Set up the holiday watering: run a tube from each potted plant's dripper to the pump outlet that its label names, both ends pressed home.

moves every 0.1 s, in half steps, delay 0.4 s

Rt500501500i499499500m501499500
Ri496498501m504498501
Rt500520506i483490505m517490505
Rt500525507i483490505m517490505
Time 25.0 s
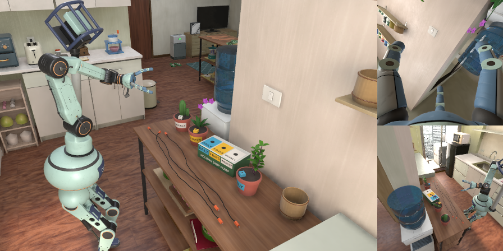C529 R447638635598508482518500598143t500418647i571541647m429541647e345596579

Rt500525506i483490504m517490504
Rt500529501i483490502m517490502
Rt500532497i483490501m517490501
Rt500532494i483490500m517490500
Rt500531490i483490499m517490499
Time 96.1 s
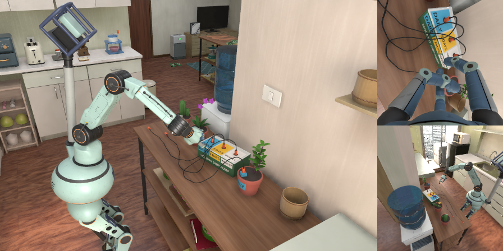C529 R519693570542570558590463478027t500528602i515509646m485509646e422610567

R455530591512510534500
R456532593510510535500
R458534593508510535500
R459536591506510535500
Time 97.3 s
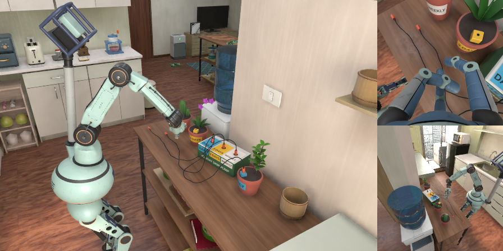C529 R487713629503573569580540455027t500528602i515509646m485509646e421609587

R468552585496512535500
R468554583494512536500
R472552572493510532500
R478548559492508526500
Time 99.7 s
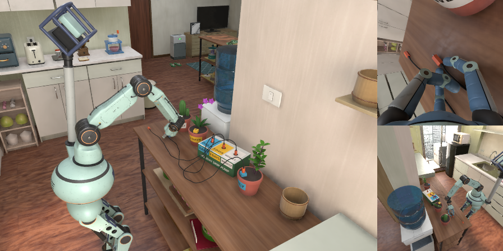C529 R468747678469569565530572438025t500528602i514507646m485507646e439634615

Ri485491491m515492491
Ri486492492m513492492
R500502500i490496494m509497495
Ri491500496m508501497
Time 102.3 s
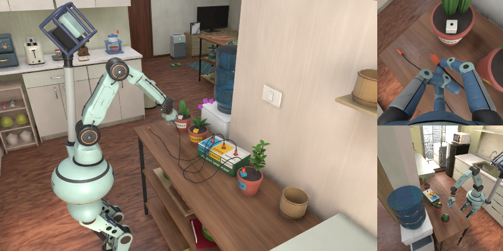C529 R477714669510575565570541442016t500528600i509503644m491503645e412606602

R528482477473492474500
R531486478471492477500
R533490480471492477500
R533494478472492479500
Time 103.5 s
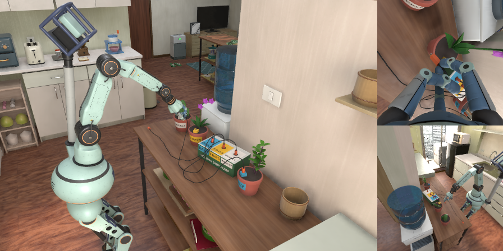C529 R498701653550583525583462460016t500528600i509503644m491503645e403602600

R539512491472490481500
R535512492474490482500
R525512493481494487500
R518510497486496490500
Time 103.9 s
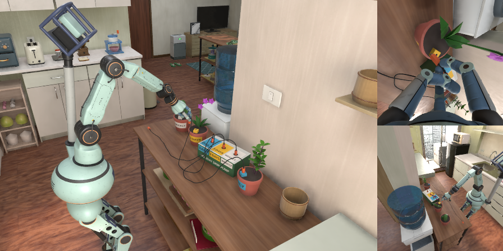C529 R506703649561579510579443477016t500528600i509503644m491503645e407604604

R510508498
R504502499497498496500
R500500500
hold
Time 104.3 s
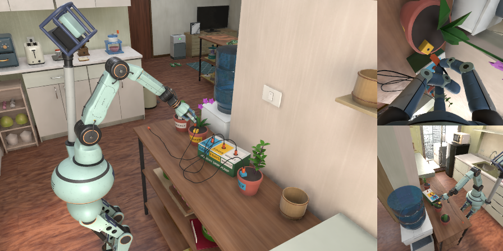C529 R514705647569572501572431493016t500528600i509503644m491503645e412608608

hold
hold
hold
hold
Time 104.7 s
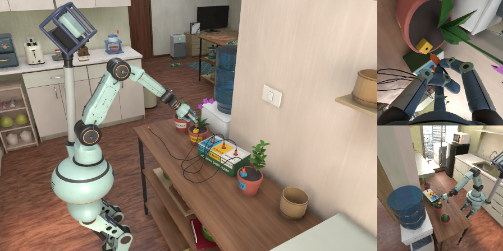C529 R515706647571570499570429497016t500528600i509503644m491503645e413609609

hold
hold
hold
hold
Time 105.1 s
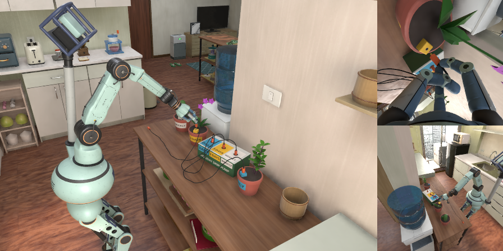C529 R515706647571570499570429497016t500528600i509503644m491503645e413609609

hold
hold
hold
hold
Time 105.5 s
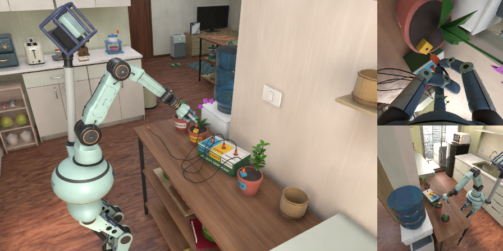C529 R515706647571570499570429497016t500528600i509503644m491503645e413609609

hold
R498508502
R497516505
R499516504
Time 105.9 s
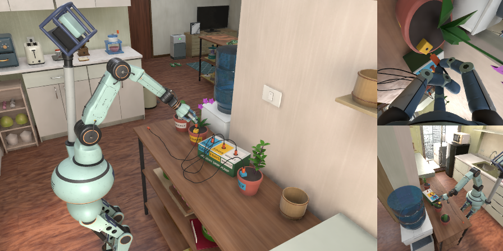C529 R515706647571570499570429497016t500528600i509503644m491503645e413609609

R500510502
R500506500
R500506500
R500508500
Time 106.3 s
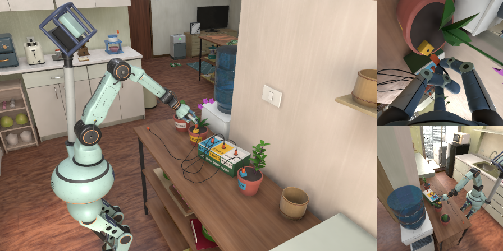C529 R515708647571570499570429497016t500528600i509503644m491503645e414609609

R500510500
R498512498
R498516498
R498518500
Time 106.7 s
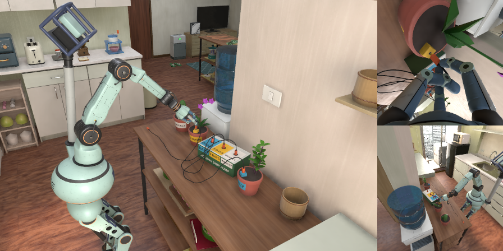C529 R515710647571570499570429497016t500528600i509503644m491503645e415610610

R498520500
R498518500t500500501i491494495m509496496
Rt500500502
R502514500i491491494m508493495
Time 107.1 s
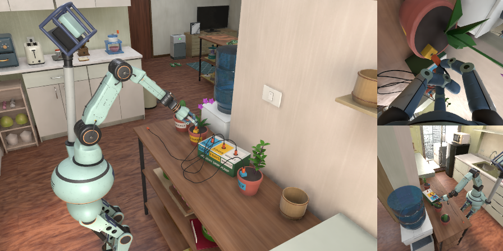C529 R515711647572570499570428497017t500528600i509505644m491505645e415611611

hold
Rt500500498
hold
R502516500
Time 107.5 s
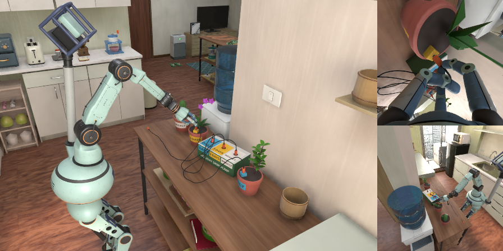C529 R514712647572569499569428497019t500528601i508508645m490508645e415611611

R500522500
R500528500
R500530500
R502530500
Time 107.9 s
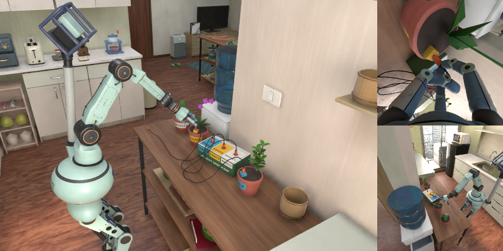C529 R514712647572569499569428497018t500528601i508507644m490507645e415611611

Rt500500502
R502520498
R504512497
R506504497t500500498
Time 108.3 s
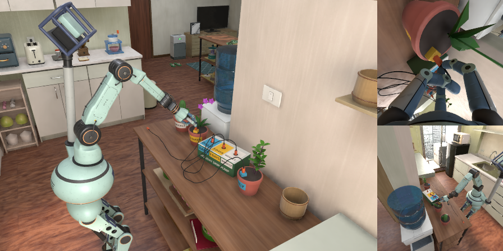C529 R514714648572569500569428497020t500528600i508509644m490509645e416611611

R508498497
R508492499i490492494m508494496
R504492497
R500492498
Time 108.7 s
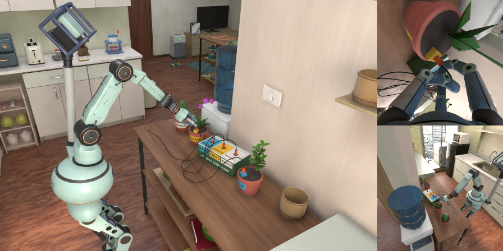C529 R514714648572569500569428497021t500528602i509510645m491509645e416612611

Rt500500501m508498496
Rt500500502m510497495
Ri488497493m511496493
R498496498t500500502i488496493m512496493
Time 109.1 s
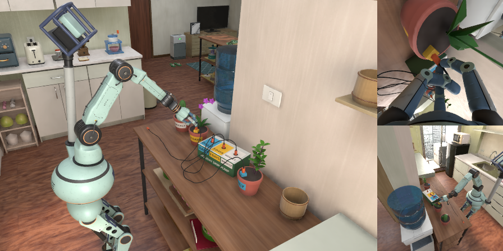C529 R515712648572570499570428497016t500528600i510503644m492503644e416611611

Ri487496492m512496492
Rt500500498
hold
hold
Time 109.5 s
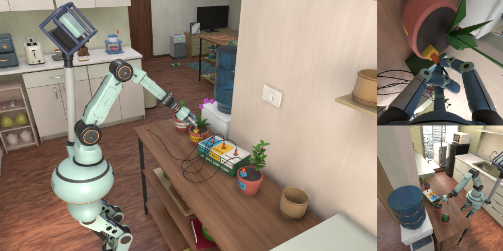C529 R515712648571570499570429497015t500528601i510502644m492501644e416611611

hold
hold
hold
hold
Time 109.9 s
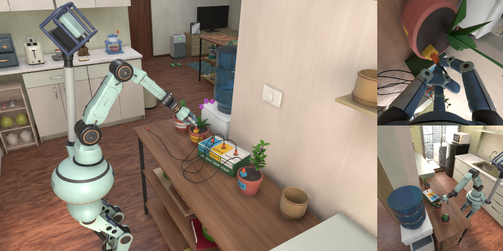C529 R515712647571570499570429497015t500528600i510501644m492500643e416611611

Rt500500502i507504499m493504499
Rt500500503
Rt500500502m494505499
Rt500500498i507506501m491507502
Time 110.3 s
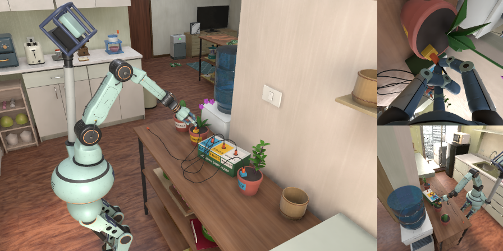C529 R515712647571570499570429497015t500528600i510500643m492499643e415611611

Ri502505503m496505504
Ri499504503m500504503
Ri497502503m503502503
hold
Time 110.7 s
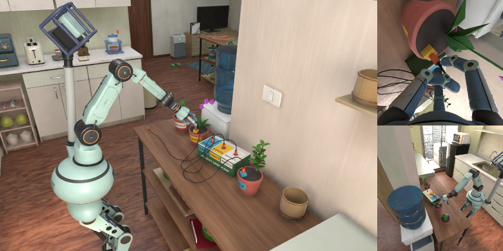C529 R515711647572570499570428497023t500528602i515503642m487503642e415611611

Rt500500501
Rt500500502i499500501
Rt500500502
Rt500500502
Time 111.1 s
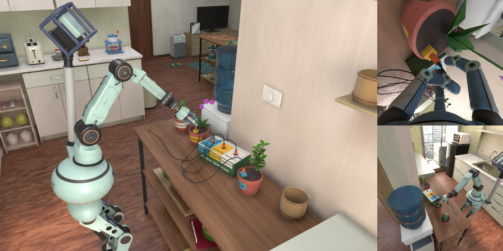C529 R515711647571570499570429497028t500528600i517508645m484508645e415611611

R498498500
R480490500
R462482501
R460480503507502503500
R466482504514504508500
R467480510518506511500
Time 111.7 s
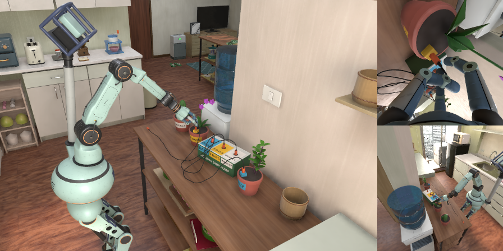C529 R515711647571570499570429497026t500528602i515508647m485508646e415611611

R462476515523508514500
R457474520527510517500
R453472523532510519500
R453476523532508519500
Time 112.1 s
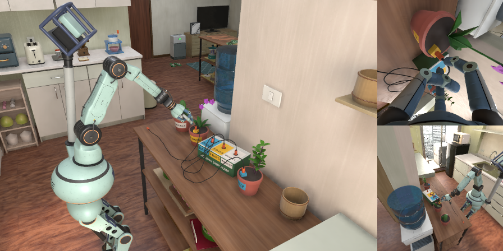C529 R506707648569572503572431491026t500528603i515508647m485508646e409606608

R454480525530508519500
R454486525528508521500
R452488525529508523500
R452492527531508523500
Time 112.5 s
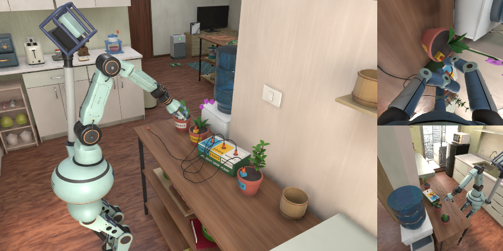C529 R496701653560578514578444472026t500528602i515508647m485508646e402602603

R452494527529508523500
R452500527529506525500
R452502529527506526500
R452508529525506528500
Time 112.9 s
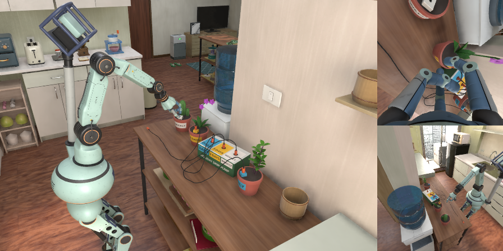C529 R486698659549582528583465457026t500528603i515508647m485508646e396599599

R448514530526506530500
R450518529526506530500
R452522529523504528500
R453528531520504531500
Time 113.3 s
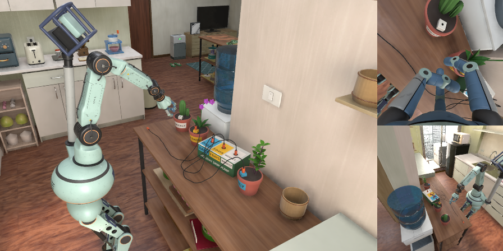C529 R476698664538583541585486449026t500528602i515508647m485508646e393598596

R451536531518504533500
R451542531516504534500
R451548531515502536500
R453554531511502537500
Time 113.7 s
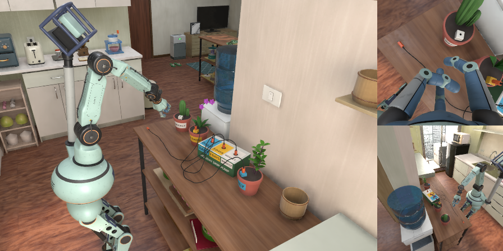C529 R464702672521581556582517445026t500528602i515508647m485508646e394598597

R457558530506504535500
R459562530504504536500
R461566529502502536500
R466568528498502537500
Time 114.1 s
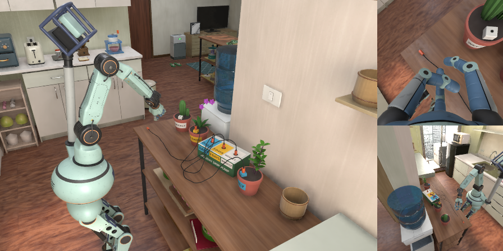C529 R452712679502577564572543446026t500528603i515508647m485508646e401601601

R470568528496504537500
R472564527494504534500
R478556524493504528500
R485546517496502521500
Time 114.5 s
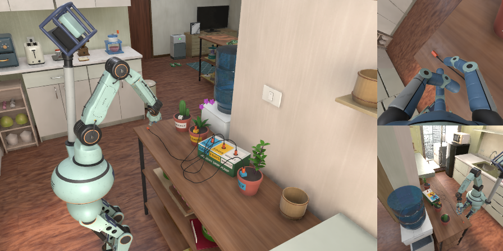C529 R444724685485574566559560446026t500528602i515508647m485508646e411608610

R492534512497502515500
R497518507497502509500
hold
hold
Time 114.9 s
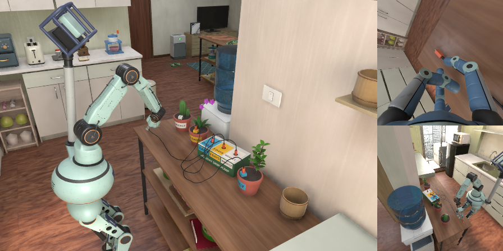C529 R437739691468571563539571441026t500528603i515508647m485508646e421620620

hold
R500500500
hold
hold
R491510516
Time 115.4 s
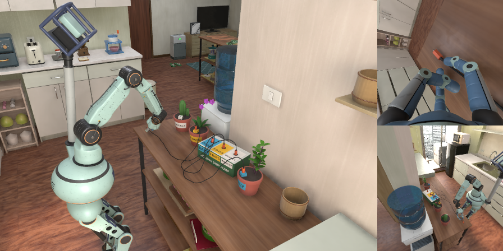C529 R436742692464569562534572440026t500528602i515508647m485508646e425624623

R483520529500498500500
R486524525
R496518511
R500512500
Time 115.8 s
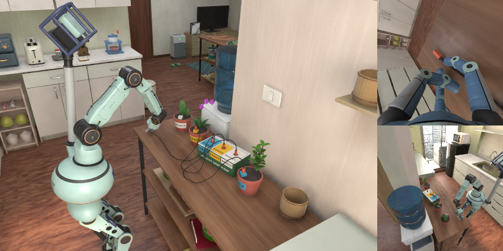C529 R436742692464569563534572440026t500528602i515508647m485508646e425624623

R500506498
Ri501504500m499503501
Ri501507501m499506502
Ri501510501m498509502
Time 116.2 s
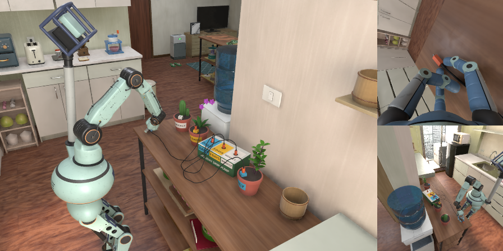C529 R434746697464569562535572440026t500528603i515508647m485508646e425627627

Ri501511502m497511503
Ri501512502m496512503
hold
Ri493496500m508495499
Ri486492493m515491492
